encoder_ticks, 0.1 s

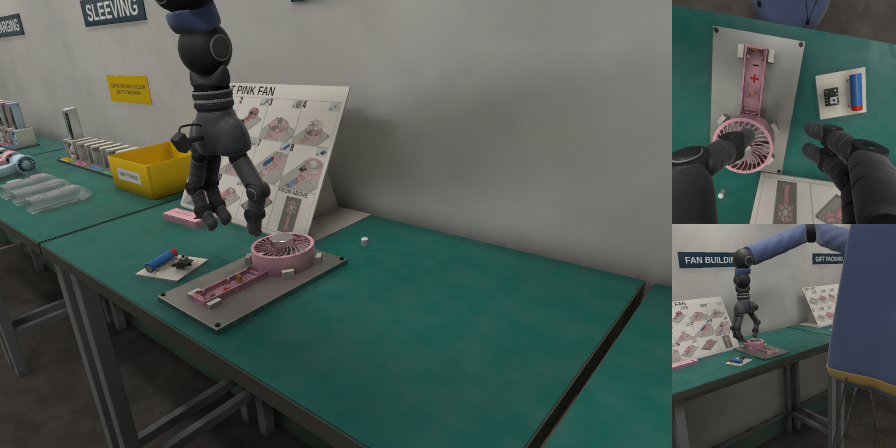R joints 112 23 -114 109 -70 14 88, 709 -48 91, -1 -1 -100, 8 100 -1, 62, tips 0 -50 176, 15 35 178, -15 35 178. Torso joints 596. Base. Camera 148 -634 376, 77 52 -36, 54 -84 -7
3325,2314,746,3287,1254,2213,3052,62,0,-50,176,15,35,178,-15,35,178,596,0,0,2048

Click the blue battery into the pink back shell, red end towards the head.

3326,2298,746,3290,1261,2213,3055,42,0,-38,176,15,24,178,-15,24,178,596,0,0,2048
